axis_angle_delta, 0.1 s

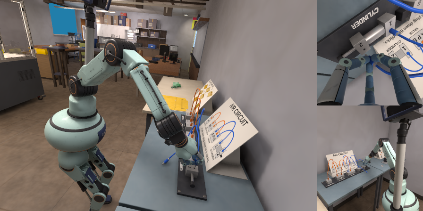R 573 -337 99, 57 19 -80, 74 31 60, 8, tips 0 -10 144, 13 4 145, -12 5 145. Base. Camera 351 -835 572, 7 91 -41, 99 -3 10

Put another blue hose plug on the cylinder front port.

position: 0.3 0.0 -0.4; rotation: 0.79 -0.56 0.23 6.4; gripper: 0.0; thumb: 0.0 0.1 0.0; index: -1.3 -0.1 -0.6; middle: 1.1 -0.3 -0.5
